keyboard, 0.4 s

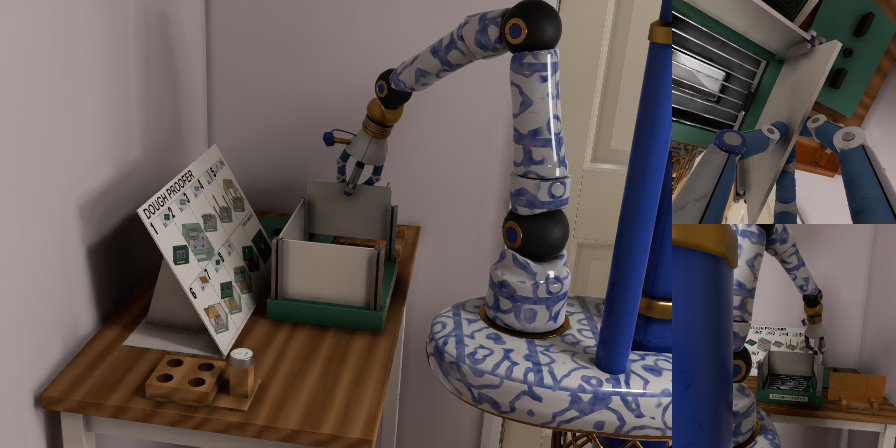R 51 572 1660, -30 92 25, 23 -18 96, 8, tips 0 -4 145, 13 10 147, -13 10 147. Base. Camera 767, 1 36 93, 100 -4 0

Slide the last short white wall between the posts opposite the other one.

> a1 f21 x8
